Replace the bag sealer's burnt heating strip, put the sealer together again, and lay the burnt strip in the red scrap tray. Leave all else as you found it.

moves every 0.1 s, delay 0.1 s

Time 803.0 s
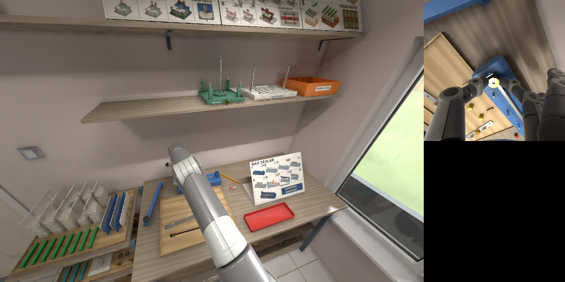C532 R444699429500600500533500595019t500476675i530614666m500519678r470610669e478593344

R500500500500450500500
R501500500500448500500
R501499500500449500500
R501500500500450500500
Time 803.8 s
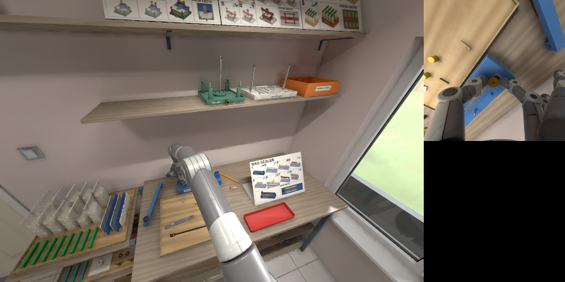C532 R443699429500600500421500561020t500475675i530621660m500519677r470617664e485592347

R501500500500548500500t500513496i500492506m500483494r500493505
R500500500500551500500i500492505m500483493r500494504
R500499500500552500500t500513496i500492505m500481493r500494504
R500500500500551500500t500512496i500492505m500482493r500493504
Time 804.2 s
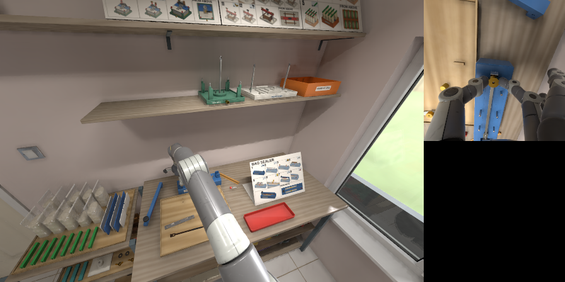C532 R444699429500600500474500597018t500476675i530611667m500518677r470611668e482592346

R499500499500542500500t500507497i500497502m500489496r500497502
R499500499500521500500t500501500i500503498m500498500r500502499
R499500500500496500500t500499500i500505497m500501500r500505497
R499500500500471500500t500498500m500501500
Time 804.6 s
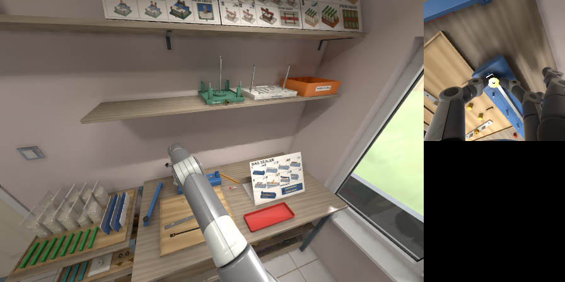C532 R444699429501600500532500595019t500476675i530606671m500519677r470608670e478593344

R500500500500454500500
R501500500500448500500
R501500500500448500500m500500499
R501500500500449500500
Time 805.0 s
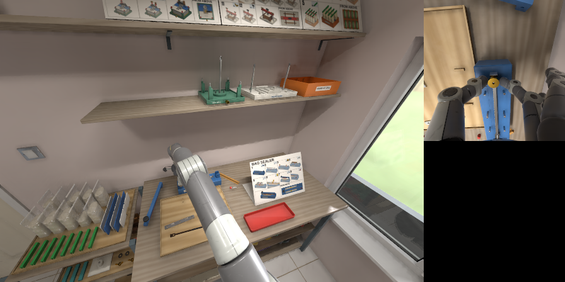C532 R443699429500600500472500596023t500474675i530610668m500521678r470611668e482592346

R500500500500454500500i500515489m500500501r500514489
R500499500500474500500t500507498i500511492m500490497r500510492
R500499500499499500500t500514495i500502499m500479492r500502498
R500500500499525500500t500518493i500493505m500473488r500494505
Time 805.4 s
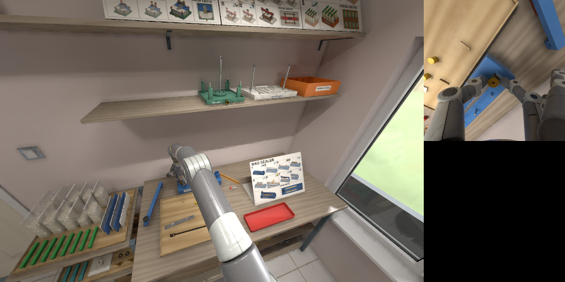C532 R443699429500600501421500561022t500474675i530620661m500519677r470620661e486592347

R500500500500544500500t500516494i500492506m500476489r500492506
R500499500500551500500i500492506m500478491r500492506
R500499499500552500500t500514496i500492505m500480492r500492505
R500499499500551500500t500513496i500492505m500481492r500492505
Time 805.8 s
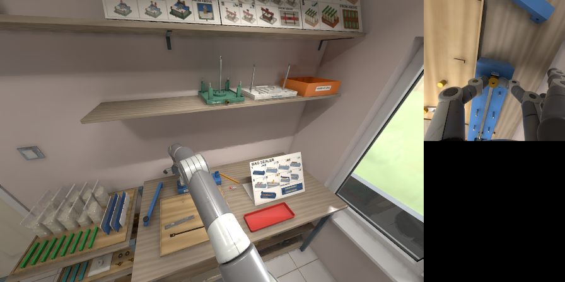C532 R444699429500600500466500594017t500476675i530612667m500517677r470612667e483593346

R500499499500548500500t500510497i500497502m500484494r500495503
R499500499500531500500t500504499i500503498m500494498r500501499
R499500499500507500500t500499500i500505497m500500499r500505497
R500500499500480500500t500498500m500501500
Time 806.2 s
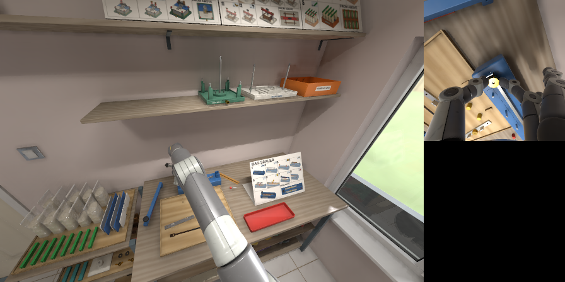C532 R444699429500600500532500595018t500477675i530607671m500518677r470606671e479593344

R500500500500458500500
R500500500500449500500
R500500500500448500500m500498499
R501500500500449500500t500500499
